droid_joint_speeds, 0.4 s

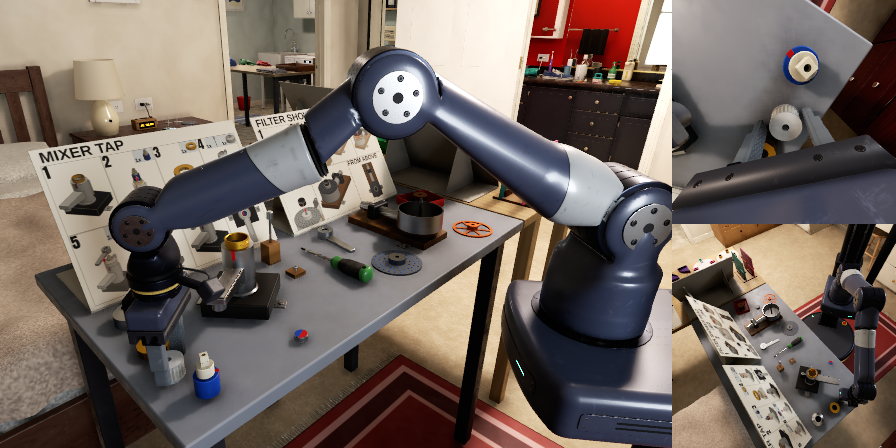R joints -12 69 43 0 68 6, 677 129 823, 0 0 -100, -10 99 0, 54. Torso joints 480. Base. Camera 384 623 1271, 10 -91 -40, -99 -11 1

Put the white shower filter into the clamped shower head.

[0.00, 0.00, 0.00, 0.00, 0.00, 0.00, 0.71, 0.000, 0.000, 0.000, 0.000]
